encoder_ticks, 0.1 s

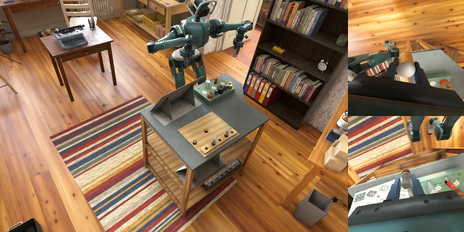R joints 92 70 -70 131 -74 106 59, 320 -266 240, 0 0 -100, -7 100 0, 29. L joints 98 72 -81 131 -76 102 -43, 322 275 224, -1 1 -100, 97 -23 -1, 40. Torso joints 354. Base. Camera 1735 -1220 1282, -61 37 -70, 48 88 5
3100,2845,1248,3538,1201,3251,2721,29,3169,2872,1129,3540,1180,3206,1560,40,354,0,0,2048

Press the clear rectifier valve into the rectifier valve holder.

3100,2845,1248,3537,1201,3252,2720,21,3169,2871,1129,3540,1180,3206,1562,36,354,8,20,1978
